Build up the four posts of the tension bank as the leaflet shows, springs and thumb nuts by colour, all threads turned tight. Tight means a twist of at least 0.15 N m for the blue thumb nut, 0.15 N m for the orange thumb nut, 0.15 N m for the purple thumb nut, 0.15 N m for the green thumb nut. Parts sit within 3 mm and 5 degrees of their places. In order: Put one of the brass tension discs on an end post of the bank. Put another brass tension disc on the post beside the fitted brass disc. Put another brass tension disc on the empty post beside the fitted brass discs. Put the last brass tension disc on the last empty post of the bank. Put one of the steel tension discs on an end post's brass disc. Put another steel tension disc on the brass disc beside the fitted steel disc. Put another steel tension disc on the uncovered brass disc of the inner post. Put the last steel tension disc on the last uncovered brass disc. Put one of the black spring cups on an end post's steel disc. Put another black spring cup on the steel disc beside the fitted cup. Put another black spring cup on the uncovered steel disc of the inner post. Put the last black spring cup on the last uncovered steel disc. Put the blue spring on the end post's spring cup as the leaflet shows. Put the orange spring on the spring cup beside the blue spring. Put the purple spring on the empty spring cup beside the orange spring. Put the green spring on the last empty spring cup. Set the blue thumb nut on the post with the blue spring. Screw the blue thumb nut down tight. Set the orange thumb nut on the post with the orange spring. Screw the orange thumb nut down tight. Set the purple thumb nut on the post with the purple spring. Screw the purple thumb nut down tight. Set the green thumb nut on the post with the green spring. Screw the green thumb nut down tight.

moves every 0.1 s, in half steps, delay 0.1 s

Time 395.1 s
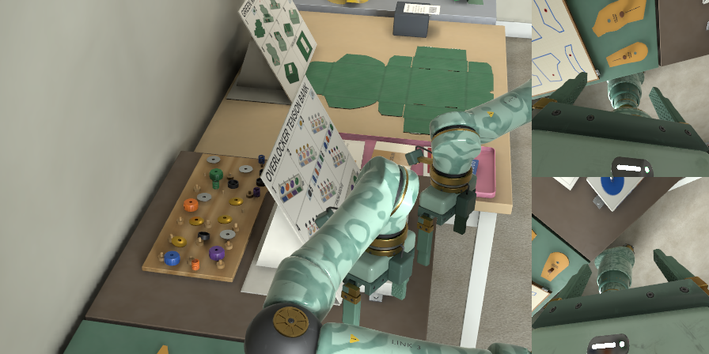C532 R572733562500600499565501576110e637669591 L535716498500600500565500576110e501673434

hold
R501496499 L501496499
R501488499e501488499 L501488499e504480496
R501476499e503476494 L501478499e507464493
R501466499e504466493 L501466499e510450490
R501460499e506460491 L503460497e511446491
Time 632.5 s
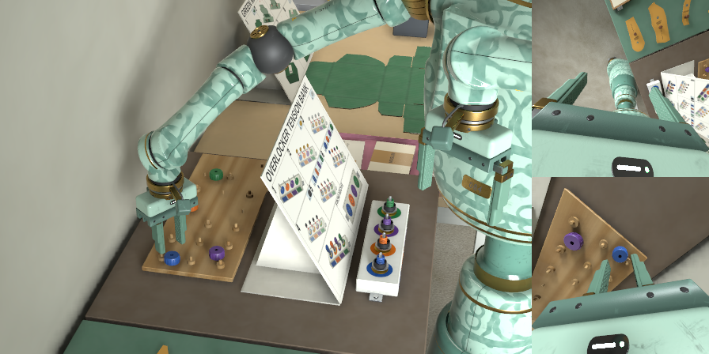C532 R448763598500600500424501435038e498677640 L561673505500600500433500575110e627614473

R502530500
R500520500
R500510500
hold
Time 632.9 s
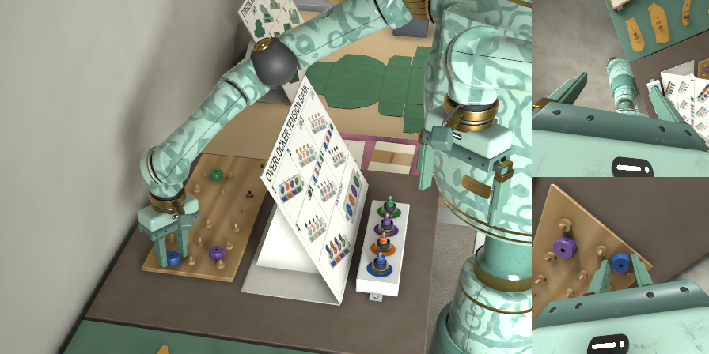C532 R448768598500600500424500435038e499679637 L561673505500600499433500575110e627614473

hold
hold
R500500500498500500483
hold
R500500502500500500500
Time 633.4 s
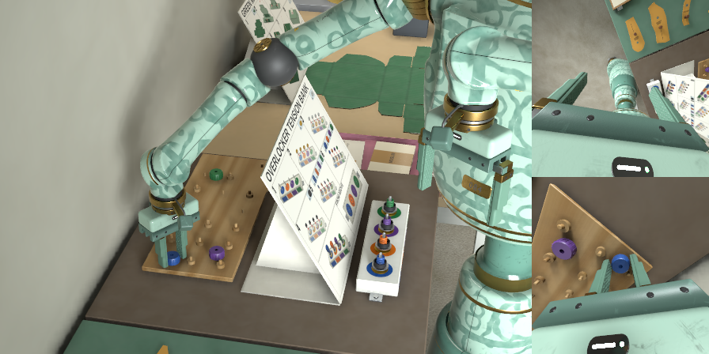C532 R448768598500600500424500435030e499679637 L561673505500600500433500575110e627614473

hold
R500490502
R500472502
R500452500
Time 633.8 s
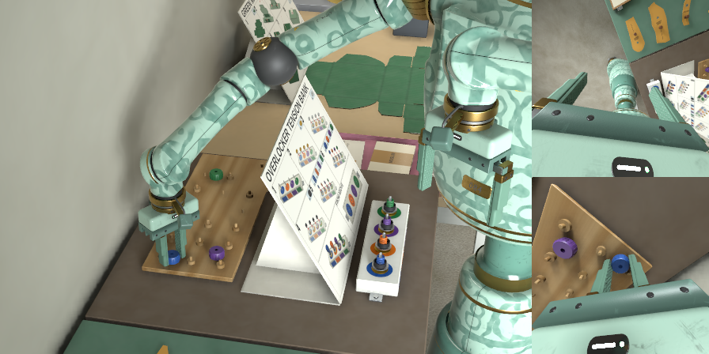C532 R448766598500600500424500435030e498678639 L561673505500600500433500575110e627614473

R502440500
R502440500
R500446500
R500462500
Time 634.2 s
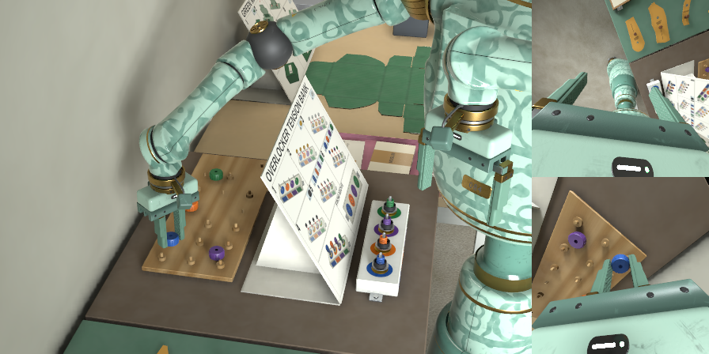C532 R448755598500600500424500435030e497674645 L561673505500600500433500575110e627614473

R500482500
hold
hold
hold
L502498500
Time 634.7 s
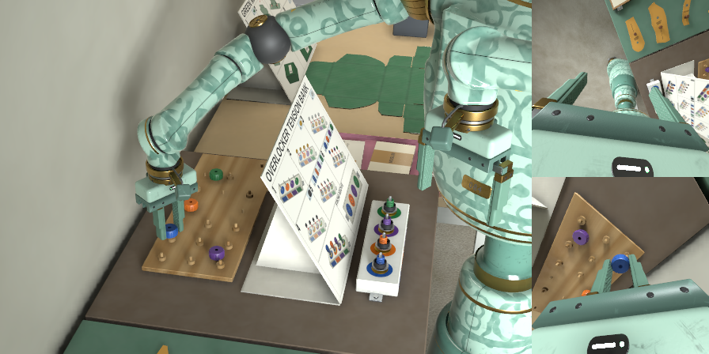C532 R448752598500600500424500435030e496672646 L561673505500600500433500575110e627614473

R502500500e500492496 L502490500e502490502
Re503486490 L502480502e502480502
R500500500e505484484 L500472502e500472502
Re507484480 L502468502e502468502
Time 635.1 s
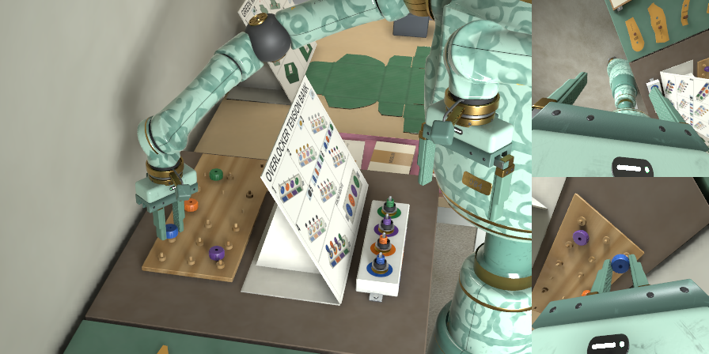C532 R448752598500600500424500435030e496670646 L561670506500600500433500575110e627612473

Re509482479 L502464500e502464502
Re511480477 L500462500e502462502
R502498500e511480477 L500464500e500462502
Re509482477 L502468500e502466502
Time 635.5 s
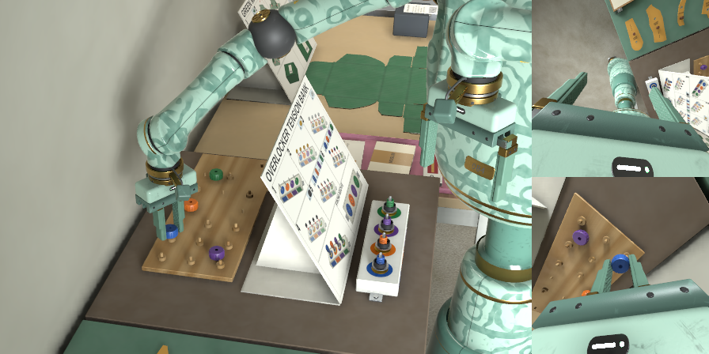C532 R448752598500600500424500435030e498667641 L561662506500600500434500575110e627605474

R500498502e509486481 L502474500e502472502
R500498500e507490486 L500480500e500480502
Re502494492 L500488500
hold
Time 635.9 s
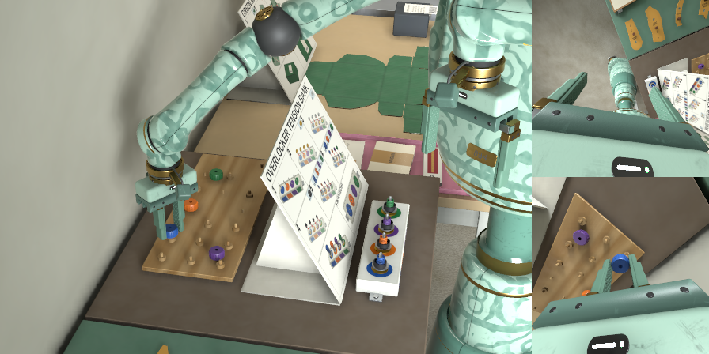C532 R448752598500600500424500435030e500664637 L561657505500600500433500575110e627599475

hold
R502496498
R511490485500494500500
R520484463500488500500
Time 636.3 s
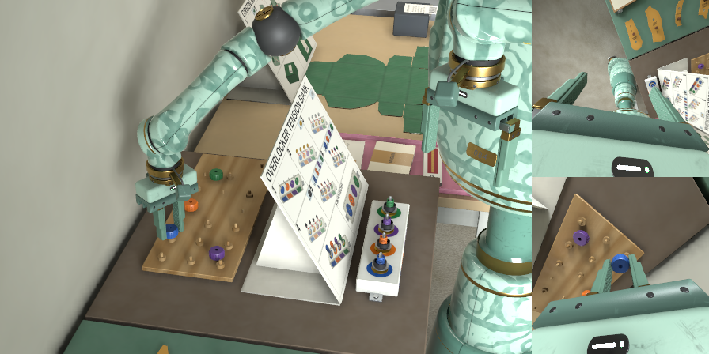C532 R448752598500600500424500435030e500663636 L561657505500600500433500575110e627598475

R536480432500476500500
R554480407500464500500
R565480394500454500500
R569482388500446500500
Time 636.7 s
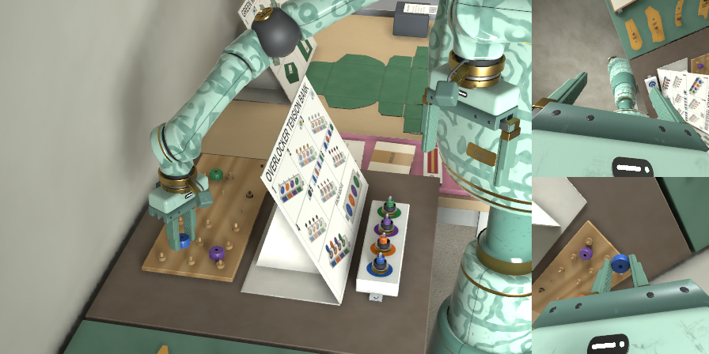C532 R457748582500600500439500421030e500663634 L561657505500600499433500575110e627598475

R573482388500438500500
R579484393500434498500
R584484399500430498500e514500441
R594484408500428500500e513498447
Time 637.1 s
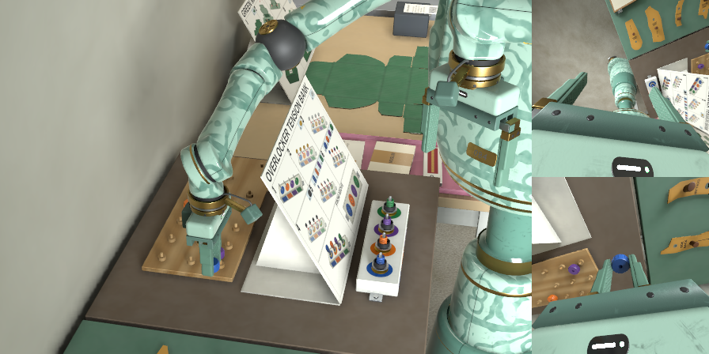C532 R475744557500600500486500401030e502664619 L561657505500600499433500575110e627598475

R607482428500426500500
R619480451498424498500
R627482486498424498500
R629486516500424498500
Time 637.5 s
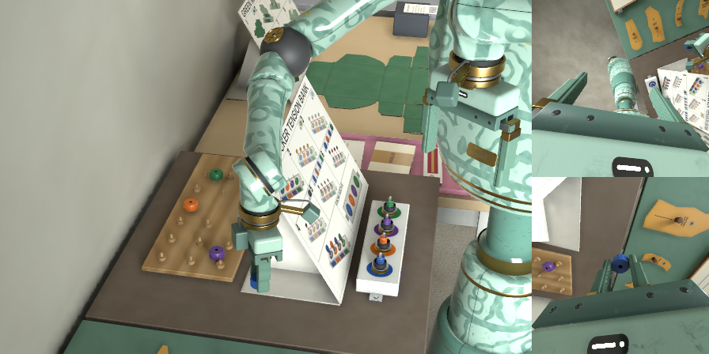C532 R499740546500600499540500409030e504665616 L561657505500600500433500575110e627598475

R623492546500426498500
R614500569502426498500
R605510585502430498500
R599516592502434498500
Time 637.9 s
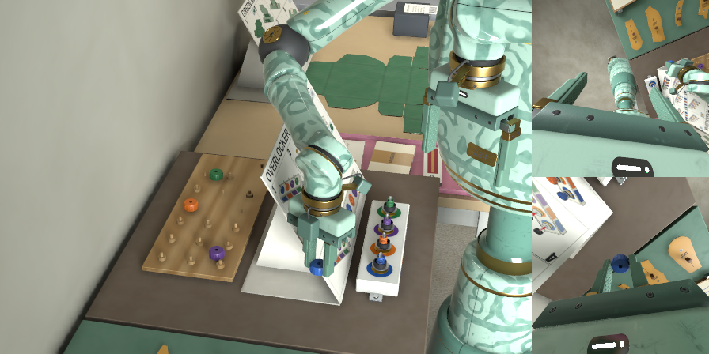C532 R520740556499600499578500437030e503667623 L561657505500600500433500575110e627598475

R594522598502438498500
R590526600502444498500
R582532593500452500500
R571536582500462500500
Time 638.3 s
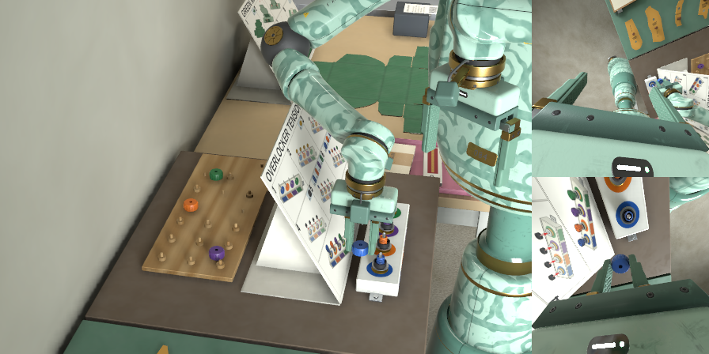C532 R541745577500600499598500480030e505671637 L561657505500600500433500575110e627598475

R551538557500474498500
R528534532502484498500
R511520513
R504506504500498500500
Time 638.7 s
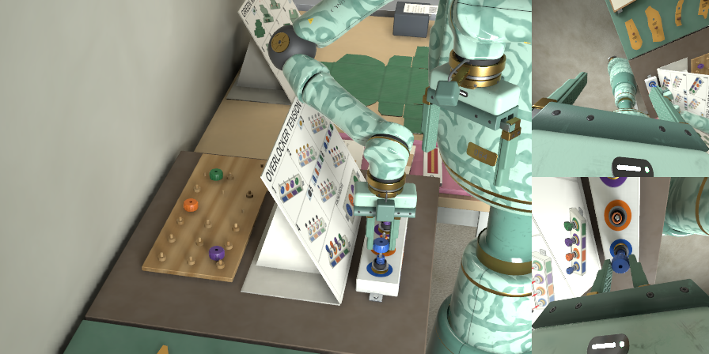C532 R549752586500600500600500493030e507674641 L561657506500600500433500575110e627598475

hold
hold
R500500500
R500502500
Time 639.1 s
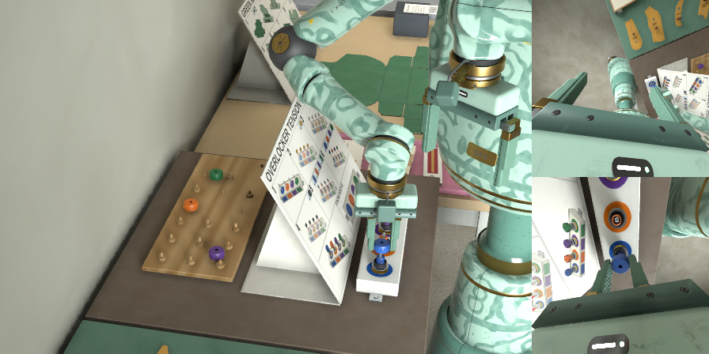C532 R549752586500600500600500494030e508675641 L561657506500600499433500575110e627598475

R500506500
R500508500
R502510500
R502510500
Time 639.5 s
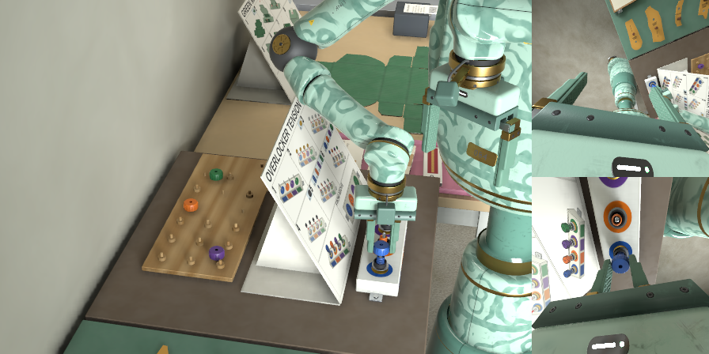C532 R549754586500600500600500493030e508675641 L561657505500600500433500575110e627598475

R500508500
R500506502
hold
hold
R502502500500548500500
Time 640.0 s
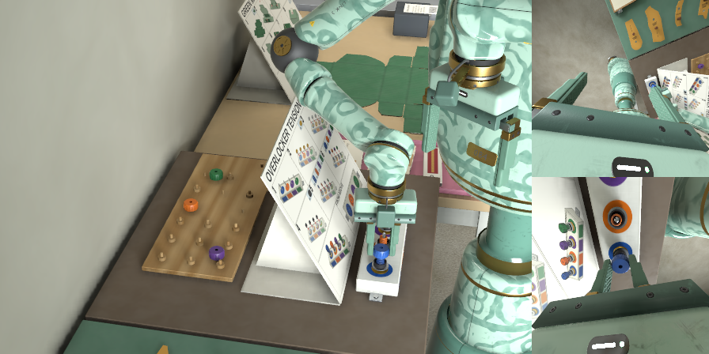C532 R549755586500600500600500494030e509676641 L561657505500600499433500575110e627598475

R502502500500596500500
R502502500500620500500
R502500500500624500500
R502500500500624500500
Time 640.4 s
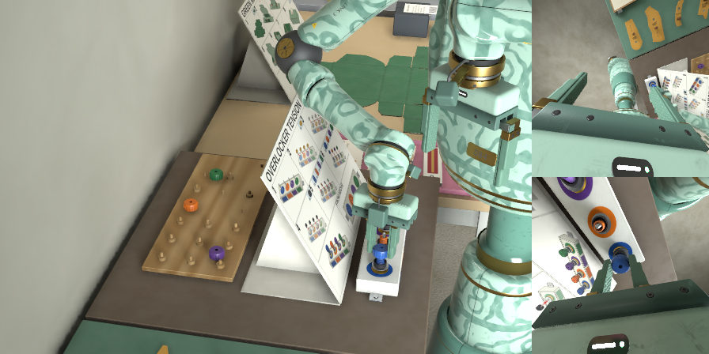C532 R549755586500600500582500443030e511678644 L561657506500600500433500575110e627598475

R502500498500622500500
R502500498500622500500
R502500498500622500500
R502500498500622500500
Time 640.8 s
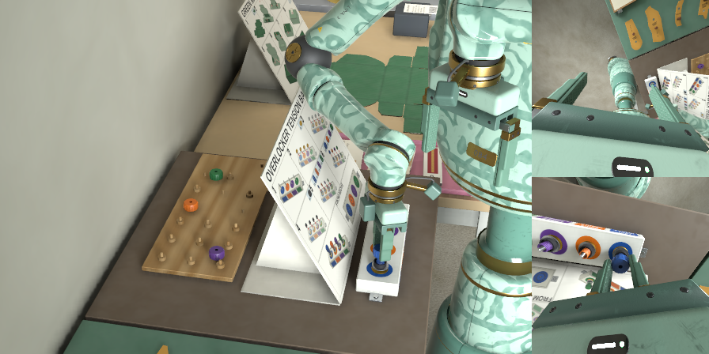C532 R549755586500600500508500400030e516683648 L561657506500600500433500575110e627598475

R502500498500622502500
R502500498500622502500
R502500498498622500500
R502500498498622500500
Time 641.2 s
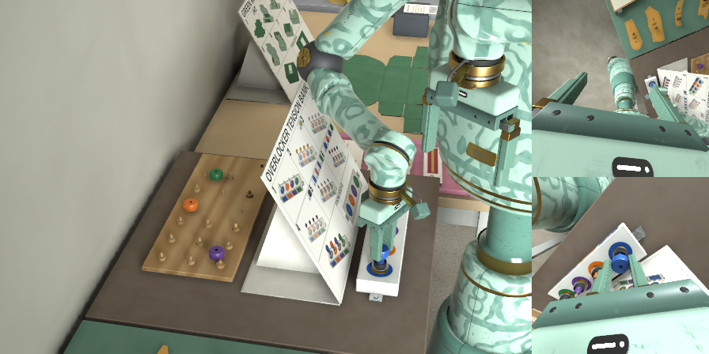C532 R549755585500600501428500430030e523687651 L561657505500600500433500575110e627598475

R502500498498622500500
R502500498498622500500
R502500498498622500500
R502500498500622500500
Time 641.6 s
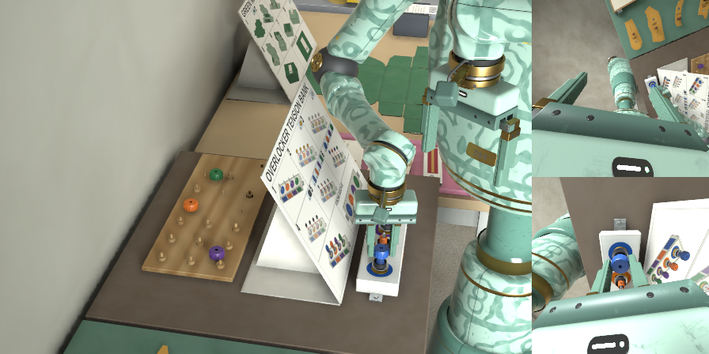C532 R548755585500600500402500522030e533692656 L561657505500600500433500575110e627598475

R502500498500620500500
R502500498498620500500
R502500498498622500500
R502500498500622500500
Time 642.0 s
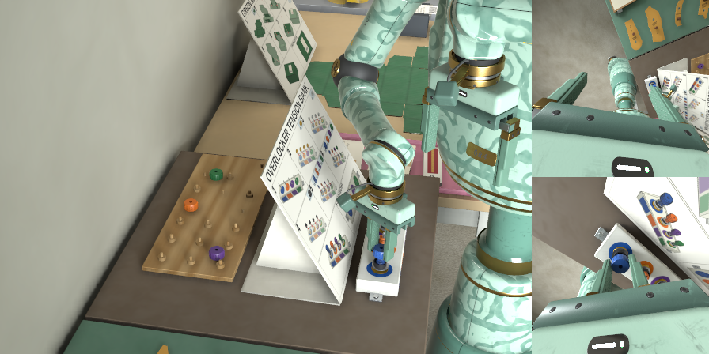C532 R548755586500600500454500589030e545696658 L561657506500600500433500575110e627598475

R502500498500614500500
R502500498500574500500
hold
hold
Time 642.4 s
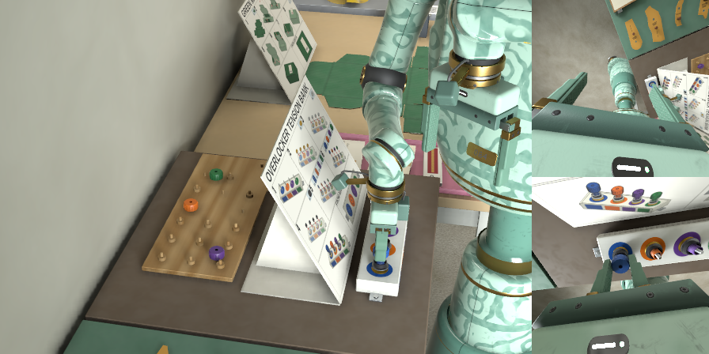C532 R548755586500600500518500598030e556699658 L561657506500600499433500575110e627598475

R502500498500500500500
hold
R502500498500490500510
R502500496500448500508
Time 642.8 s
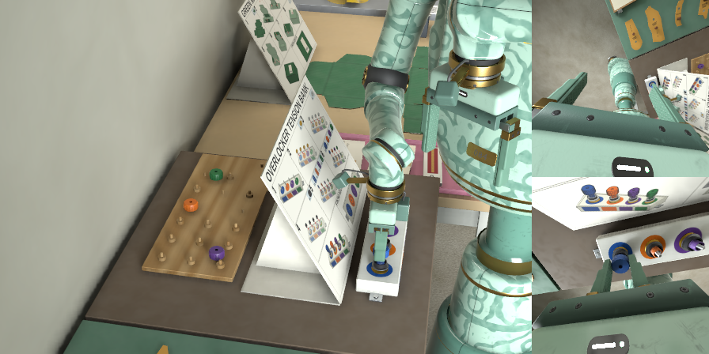C532 R548755586500600500518500598034e556699658 L561657506500600499433500575110e627598475

R500498496500404500500
R500498500500380500500
R500500500500376500500
R500500500500376500500
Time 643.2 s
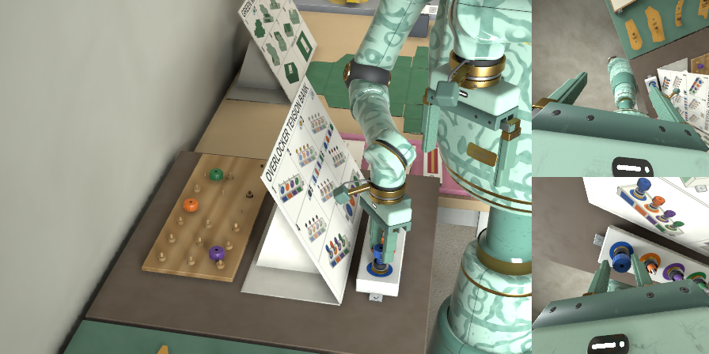C532 R549755585500600500452500588038e546697657 L561657505500600499433500575110e627598475

R502500500500376500500
R502500500500376500500
R502500502502376498500
R500498502502376498500
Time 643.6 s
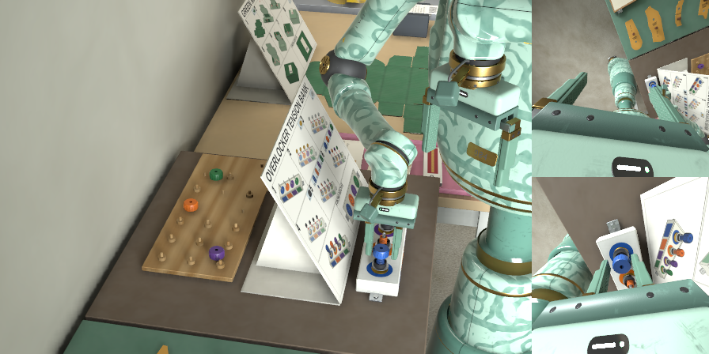C532 R549755585500600500401500517038e534692656 L561657505500600499433500575110e627598475

R500498500500376500500
R502500500500376500500
R502500502500376500500
R500500502500376500500
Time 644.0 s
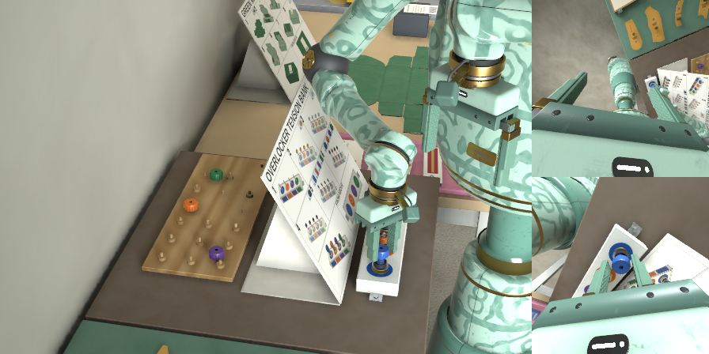C532 R549755585500600500433500426038e523687651 L561657505500600499433500575110e627598475

R500498502500376500500
R502498502502376500500
R502500502502376500500
R500500502500376500500
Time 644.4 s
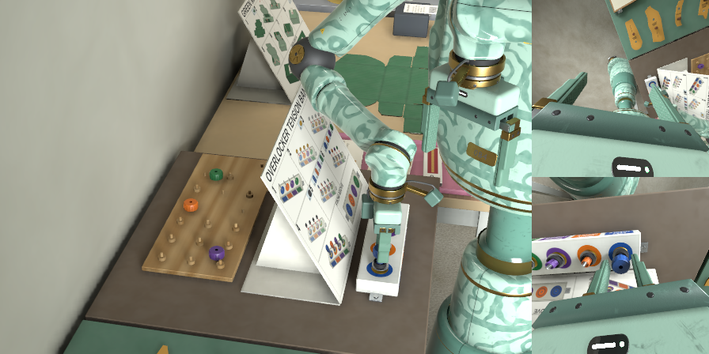C532 R549755586499600500505500400038e518684648 L561657505500600499433500575110e627598475

R498500502500376498500
R498498502500376500500
R498500502502376500500
R500500500502376500500
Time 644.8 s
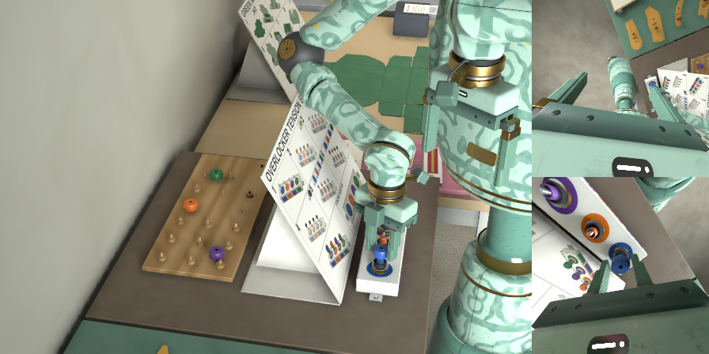C532 R549755586500600500581500442038e512679644 L561657505500600499433500575110e627598475

R500500500500384500500
R500498500500424498500
hold
R500498500500496500500
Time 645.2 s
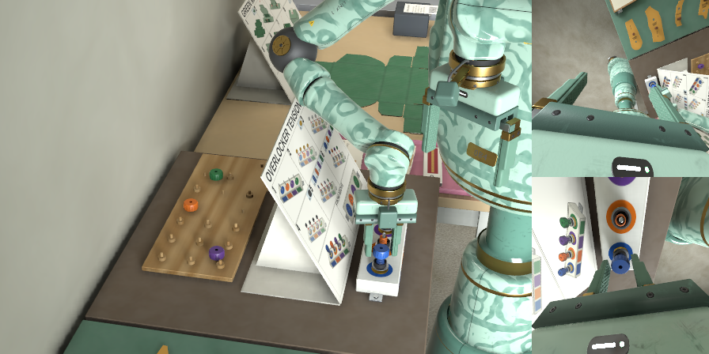C532 R549755586500600500600500505038e508675640 L561657505500600499433500575110e627598475

hold
R502500500
R502500500500508500483
R502500500500550500500
R502500500500596500500
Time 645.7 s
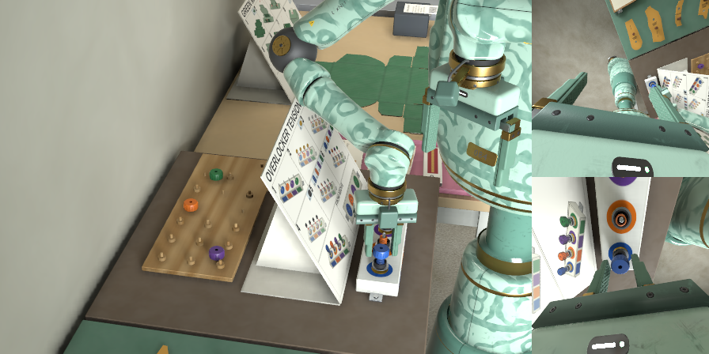C532 R549755586500600500600500503038e508675640 L561657505500600500433500575110e627598475

R502500502500620500500
R502500500500624500500
R502498498498624500500
R502498498498624500500
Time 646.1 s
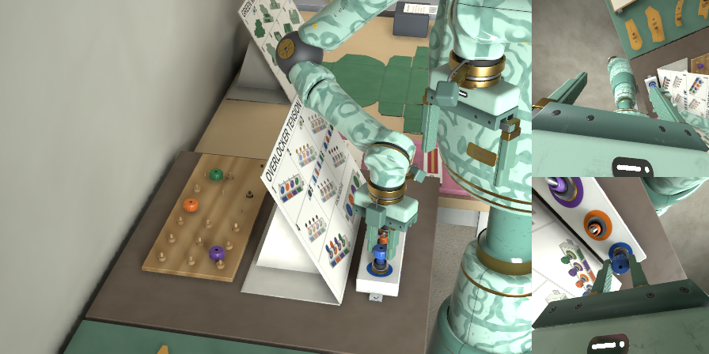C532 R549755586500600500574500432029e512679644 L561657505500600500433500575110e627598475

R502498498500624500500
R502498498500624500500
R502498498500624500500
R502498498500624500500
